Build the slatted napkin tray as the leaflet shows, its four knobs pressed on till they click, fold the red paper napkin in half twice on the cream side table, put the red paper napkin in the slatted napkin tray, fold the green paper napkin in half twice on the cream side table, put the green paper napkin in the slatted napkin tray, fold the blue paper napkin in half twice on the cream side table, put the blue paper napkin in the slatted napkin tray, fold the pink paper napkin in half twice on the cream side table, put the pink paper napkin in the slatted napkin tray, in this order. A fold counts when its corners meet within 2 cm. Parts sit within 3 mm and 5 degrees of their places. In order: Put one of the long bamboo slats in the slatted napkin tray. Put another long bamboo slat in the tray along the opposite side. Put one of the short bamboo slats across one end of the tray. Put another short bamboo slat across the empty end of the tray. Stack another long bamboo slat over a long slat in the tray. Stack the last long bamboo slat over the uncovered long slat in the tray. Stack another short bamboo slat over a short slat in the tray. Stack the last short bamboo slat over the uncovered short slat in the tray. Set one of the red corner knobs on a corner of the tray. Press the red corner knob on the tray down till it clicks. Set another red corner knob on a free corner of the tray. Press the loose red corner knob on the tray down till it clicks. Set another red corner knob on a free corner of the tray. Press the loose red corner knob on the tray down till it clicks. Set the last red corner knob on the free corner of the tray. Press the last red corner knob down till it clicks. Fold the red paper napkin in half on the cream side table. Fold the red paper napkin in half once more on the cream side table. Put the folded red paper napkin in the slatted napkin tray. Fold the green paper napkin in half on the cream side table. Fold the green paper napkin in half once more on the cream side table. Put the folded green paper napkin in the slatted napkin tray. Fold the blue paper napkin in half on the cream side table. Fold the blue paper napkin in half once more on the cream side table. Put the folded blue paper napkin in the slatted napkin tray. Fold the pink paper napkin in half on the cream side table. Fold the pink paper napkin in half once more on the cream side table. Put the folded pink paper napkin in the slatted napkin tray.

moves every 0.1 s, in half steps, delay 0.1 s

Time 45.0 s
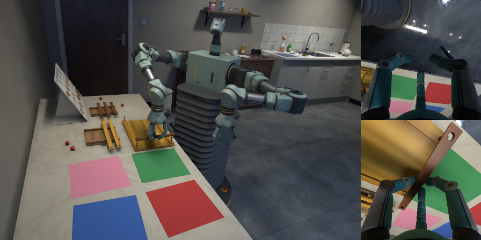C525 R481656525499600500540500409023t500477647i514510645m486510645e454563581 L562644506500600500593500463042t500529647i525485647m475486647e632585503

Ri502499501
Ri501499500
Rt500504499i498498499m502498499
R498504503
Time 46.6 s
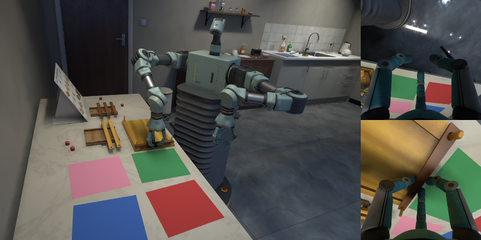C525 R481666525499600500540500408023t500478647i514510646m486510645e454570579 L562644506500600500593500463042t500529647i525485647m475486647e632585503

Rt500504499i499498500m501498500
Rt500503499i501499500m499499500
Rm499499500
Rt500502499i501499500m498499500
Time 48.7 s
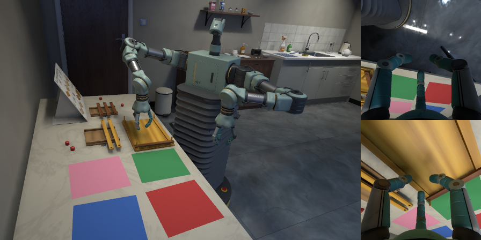C525 R454652552500600500574500433042t500471646i525515647m475515647e430562611 L562644507500600500593500463042t500529647i525485647m475486647e632585503

R374498630500440500500
R372498629502442501500
R370498628502442501500
R372498629502440501500e476532647
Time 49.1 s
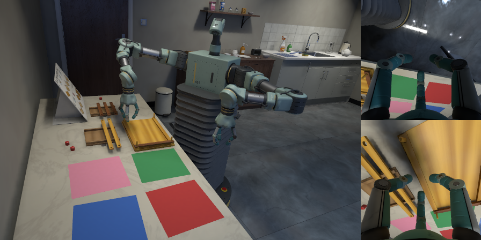C525 R433652573500600500592500461042t500471646i525514647m475515647e420567638 L562644507500600500593500463042t500529647i525485647m475486647e633585503

R372498629500440500500e487534642
R372498629500440500500e497532632
R373498628500440500500e505530621
R373498628502440501500
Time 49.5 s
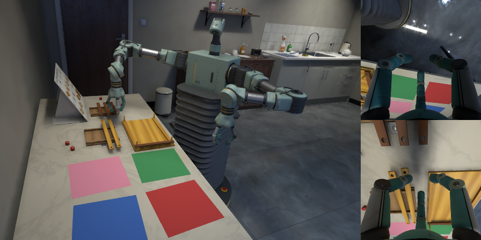C525 R411652594501600500600499494042t500471646i525514647m475515647e419573661 L562644507500600500593500463042t500529647i525485647m475486647e632585503

R373498628500440503500
R374498626500442503500
R382506619500444500500
R402516602500452500500
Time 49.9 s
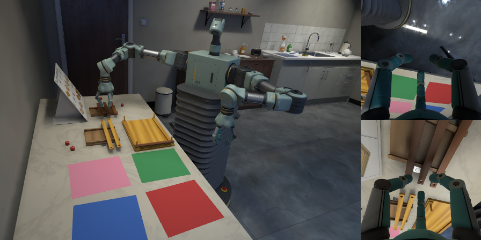C525 R388653617501600500595499530042t500471646i525514647m475515647e421578676 L562644507500600500593500463042t500529647i525485647m475486647e632585503

R436532567502468501500
R468538533500482503500
R490528513
hold
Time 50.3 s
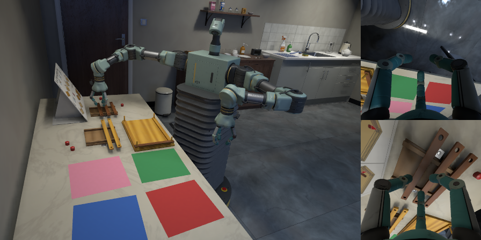C525 R382659623500600500592500540042t500471646i525514647m475515647e422581678 L562644507500600500593500463042t500529647i525485647m475486647e632585503

hold
hold
R503498500
hold
R502510497
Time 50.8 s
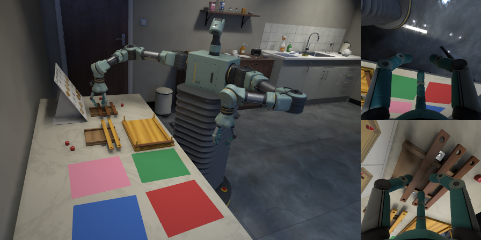C525 R382659623500600500591500540042t500471646i525514647m475515647e422581679 L562644507500600500593500463042t500529647i525485647m475486647e632585503

R504522495
R502534497
R501538498t500502501i497499500m502498500
R502530501t500504501i495498500m505497500e493506485
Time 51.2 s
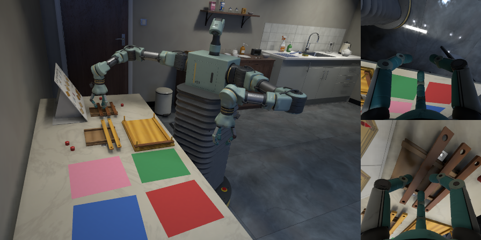C525 R382663623500600500591500540042t500471646i525514647m475515647e422583677 L562644507500600500593500463042t500529647i525485647m475486647e632585503

R503518500t500505500e495500486
Rt500506500i495497500m505497500
R503500500t500503499i497498499m503498499
Rt500502500i499499500m502499500
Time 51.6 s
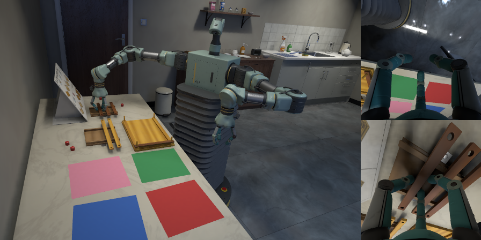C525 R382666623500600500591500540030t500477647i520512647m480512647e421583676 L562644507500600500593500463042t500529647i525485647m475486647e632585503

Rt500503499i497498499m504498499
Rt500507498i493496497m507495497
Rt500509496i489493495m510493495
Ri493495496m507494496
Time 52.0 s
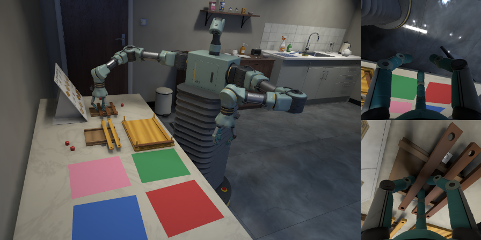C525 R382667623500600500591500540023t500478647i515510645m485510645e421583676 L562644507500600500593500463042t500529647i525485647m475486647e632585503

Rt500507497i496496498
Rt500506498m503496499
Ri498496499
R504496501m502496499
